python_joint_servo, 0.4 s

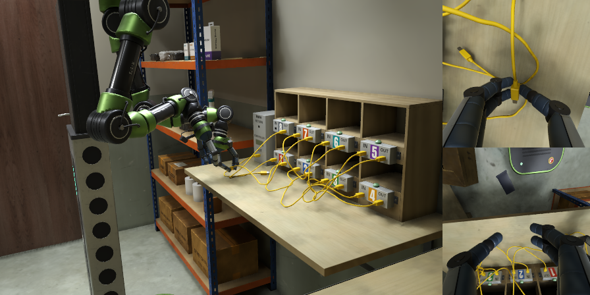R joints -29 -34 136 -43 -106 -67, 285 -214 1025, 26 0 -96, 0 100 0, 46, tips 0 -31 145, 12 31 147, -12 32 146. L joints -22 6 85 21 -108 26, 466 15 909, 28 -19 -94, -96 -10 -26, 6, tips 0 11 144, 12 -13 146, -12 -12 146. Torso joints 798. Base. Camera -235 -1490 1402, 39 89 -23, 91 -41 -5
right.servo_j([-0.500, -0.595, 2.371, -0.758, -1.853, -1.164])
right.gripper.move(0.046)
right.move_thumb(0.000, -0.031, 0.145)
right.move_index(0.012, 0.031, 0.147)
right.move_middle(-0.012, 0.032, 0.146)
left.servo_j([-0.381, 0.106, 1.481, 0.371, -1.886, 0.445])
left.gripper.move(0.006)
left.move_thumb(0.000, 0.011, 0.144)
left.move_index(0.012, -0.013, 0.146)
left.move_middle(-0.012, -0.012, 0.146)
torso.move(0.798)
base.move(0.000, 0.000, 0.000)

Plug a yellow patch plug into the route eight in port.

right.servo_j([-0.495, -0.592, 2.368, -0.758, -1.851, -1.168])
right.move_thumb(0.000, -0.032, 0.145)
left.servo_j([-0.396, 0.052, 1.775, 0.138, -1.890, 0.043])
left.gripper.move(0.000)
left.move_thumb(0.000, -0.016, 0.127)
left.move_index(0.012, 0.010, 0.135)
left.move_middle(-0.012, 0.011, 0.134)
